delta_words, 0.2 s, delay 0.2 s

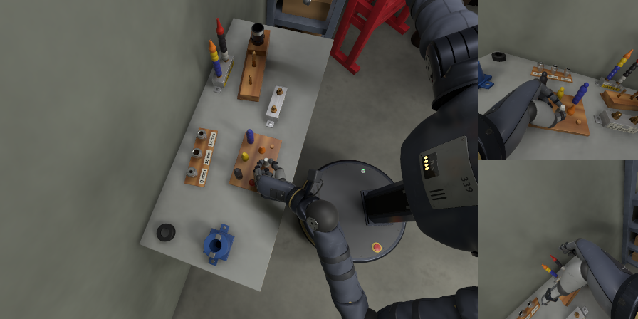R 86 420 508, -79 46 -40, -40 10 91, 96, tips 15 -12 123, 21 106 124, 4 106 125, -13 107 122, -28 104 102. L 25 703 186, -7 61 79, 100 2 7, 2, tips 15 -35 125, 15 -61 126, 6 -44 74, -10 -40 66, -22 -39 60. Camera 763, -8 96 27, 100 8 0

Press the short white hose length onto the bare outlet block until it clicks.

R right 0 L right 7 up 51 away 37 cw 4 close 2t501493498i501506497m500500496r500500496l501500497
